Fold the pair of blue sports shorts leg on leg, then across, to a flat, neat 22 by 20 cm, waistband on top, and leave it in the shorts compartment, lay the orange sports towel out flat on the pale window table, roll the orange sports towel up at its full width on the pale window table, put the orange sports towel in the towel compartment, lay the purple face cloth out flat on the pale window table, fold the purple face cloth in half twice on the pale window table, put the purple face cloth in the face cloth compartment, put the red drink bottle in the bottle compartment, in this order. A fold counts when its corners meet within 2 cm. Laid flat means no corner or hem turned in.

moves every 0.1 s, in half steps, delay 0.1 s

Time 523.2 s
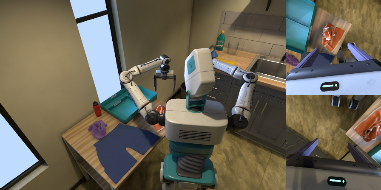C538 R609720536500600500402500517128e659663478 L530707524500600500598500483128e463653490

B517500500
hold
B499500504
B498500510
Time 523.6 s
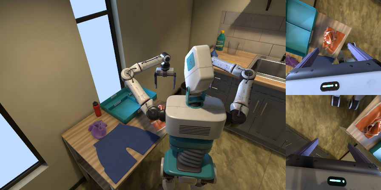C538 R610719542500600500401500517128e660663487 L531707530500600499598500483128e465653499

B500500516
B501500522
B501500527
R498500500 B500500532
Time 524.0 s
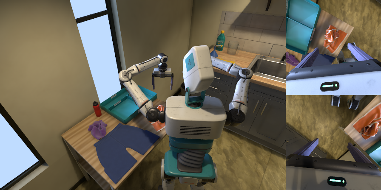C538 R604719544500600500401500512128e657663491 L525707528500600500599500488128e461653494

B500500537
L498500500 B500500542
B500500546
B500500551
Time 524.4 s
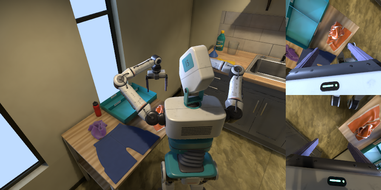C538 R589719548500600500400500500128e649663502 L513707523500600500600500500128e454653482

B500500556
B500500560
R498500500 B500500563
B500500566
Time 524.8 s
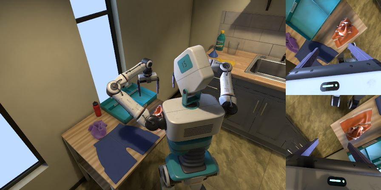C538 R566719551500600500402500482128e635663515 L496707512500600500598500518128e445653462

B500500570
B500500573
L499500498 B500500576
B500500578
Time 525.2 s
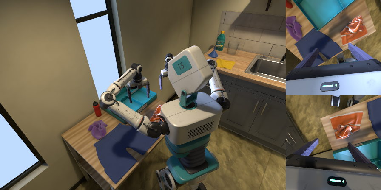C538 R538719549500600500408500461128e613663529 L478707496500600500592500539128e440653436

B500500580
B500500581
B500500582
R498500500 B500500583
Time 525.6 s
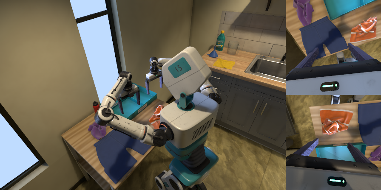C538 R508719539500600500421500439128e586663538 L463707472500600500579500561128e441653405

B500500584
B500500584
B500500583
B500500583
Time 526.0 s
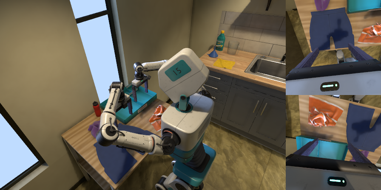C538 R480719521500600500439500421128e555663540 L454707445500600500561500579128e450653375

B500500582
B500500580
B500500578
B500500577
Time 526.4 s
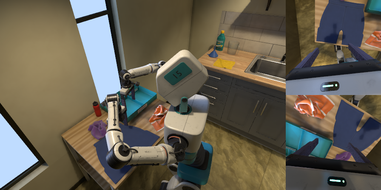C538 R458719497500600500461500408128e526663534 L452707417500600500539500592128e466653348

B500500574
B500500571
B500500568
R501500502 B500500565
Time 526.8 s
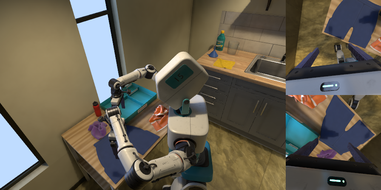C538 R444719471500600500483500401128e502663523 L457707393500600500517500598128e486653328

B500500561
L500500502 B500500557
B500500552
B500500548
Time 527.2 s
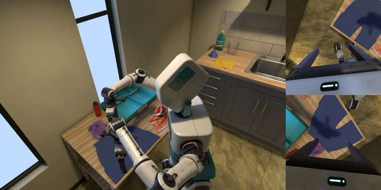C538 R438719449500600500501500400128e484663510 L464707374500600500499500600128e506653315

B500500544
B500500539
B500500533
R500500502 B500500528
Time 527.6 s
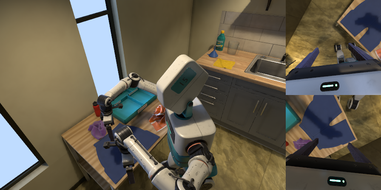C538 R436719433500600500514500401128e473663498 L472707361500600500486500599128e521653308

B500500523
B500500518
R500500502 L498500501 B500500512
B500500507
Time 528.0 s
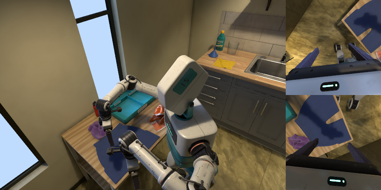C538 R435719424500600500521500402128e468663492 L476707355500600500479500598128e530653305

L500500502
hold
hold
R471502518500512500491 L476512515500512500491
R444506538500526500481 L450522531500526500481
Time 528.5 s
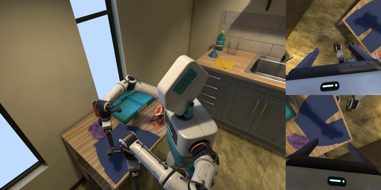C538 R435719424500600500522500402128e467663491 L476707355500600500479500598128e531653305

R434514544500530500500 L440530537500530500500
R437518543500528500472 L445532534500528500472
R442520538500528500500 L450536531500528502500
R444524536500530500488 L452538530500530502491
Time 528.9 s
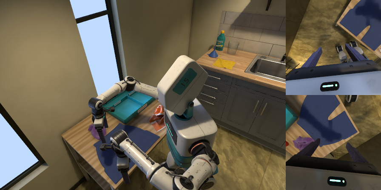C538 R422722432500600500501500400103e466666492 L465713362501600500499500600100e519655312

R447530535500530502500 L454542530500530500500e461516528
R449532533501528502490 L454546528501528502490e463518528
R454536532502528500500 L459548525501528502500e466522525
R456538529500528500491 L461550526500528502491
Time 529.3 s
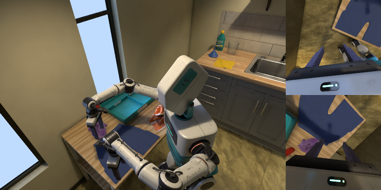C538 R410728440500600500479500402081e464670492 L454723369501600500522500598081e510659319

R459542527500530502500 L461552526500528502500
R461544526500530502490 L464554522500528500490
R464544524500528500500 L468554521502528500500
R466546523502528500491 L470556522501530502491
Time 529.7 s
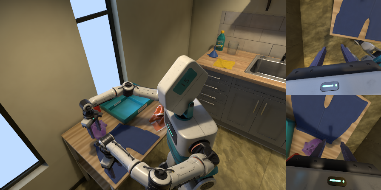C538 R401737447500600500457500410062e462675490 L446734374501600500543500590062e502665325

R469548519501528502500 L473558520500530502500
R471550518500528502493 L475560519500528502493e479528522
R475552519500522500500 L478562517500520502500e481528520
R478556515500512500495 L480566516500512502495e481534520
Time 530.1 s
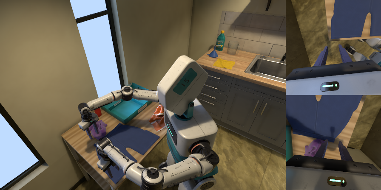C538 R394748451501600500438500421046e461682486 L440747379501600500562500578046e496673330

R481564512 L484572515e481540518
R483572512500502502495 L485578513500502500495e483540521
R485580511 L487584511
R488578509 L489580512
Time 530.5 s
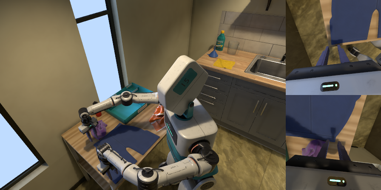C538 R390762455501600500434500425036e459690482 L436763382501600500567500575036e492681335

R491548504 L493548504
R496514501 L498514501
R500498500
hold
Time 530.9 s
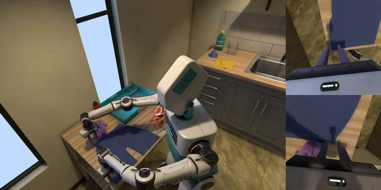C538 R388773456500600499434500425036e459697478 L434774384501600500567500575036e490688338

R500502500 L500502500
R502510500 L504508501
R501520502502500500497 L507516504502498500497
R501526504 L507520506
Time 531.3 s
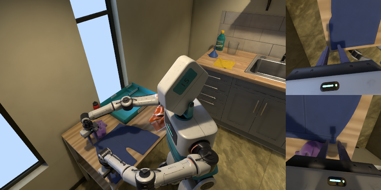C538 R388774456500600500434500425036e459697479 L435775384500600500567500575036e490688337

R503526505 L509522504
R503524505 L509522504
R501522504 L507518506500500502500
R501514502 L505512503
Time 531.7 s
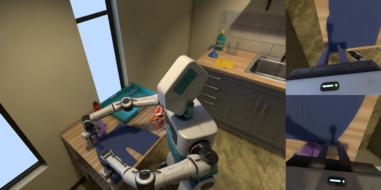C538 R389780457500600501434500425033e460700479 L437780385500600500566500575033e490690337

hold
R500500502500500500497 L500500500
R500500500500500500509 L500500500500500500497
R500500498 L500500500500500500496
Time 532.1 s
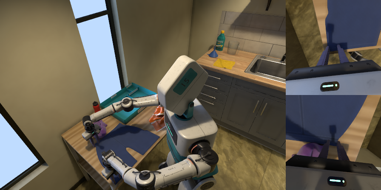C538 R389781457500600500434500425030e460701480 L437781385499600500566500575033e490691336

hold
L500500500500500500490
L500500500500500500503
hold
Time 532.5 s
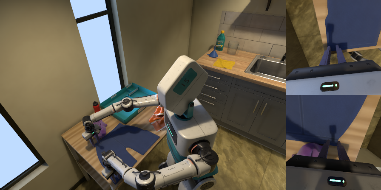C538 R389781457500600500434500425032e460701479 L437781385499600500566500575023e490691336

hold
hold
hold
hold
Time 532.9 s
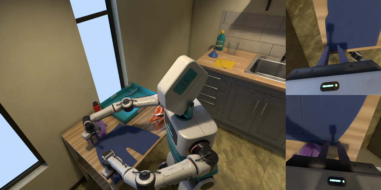C538 R389781457500600500434500425032e460701479 L437781385499600500566500575032e490691336

R500504500 L500502500
R500506500 L500506500
R500508500 L500508500
R500506500 L500508500
R500506500 L500508500
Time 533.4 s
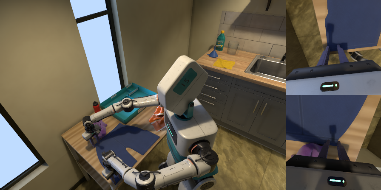C538 R389782457500600500434500425032e460702479 L437782385499600500566500575032e490692336

R500508500
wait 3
R500508500500500500493 L500506500500500500493
hold
hold
